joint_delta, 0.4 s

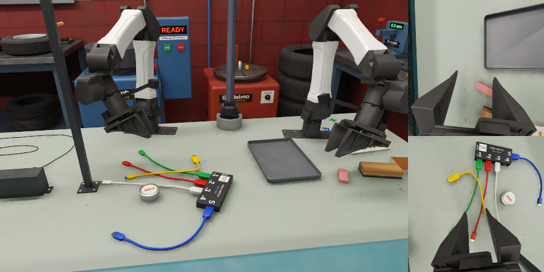R joints -13 -10 125 59 59 75, 313 -231 118, 20 48 -85, 97 1 24, 40. L joints -19 -6 124 50 64 71, 348 278 97, 32 -36 -88, -94 0 -34, 75. Camera 1056 -8 493, -89 -8 -46, -8 100 -1

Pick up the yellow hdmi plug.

R583516468519536424500 L575501486476546437500
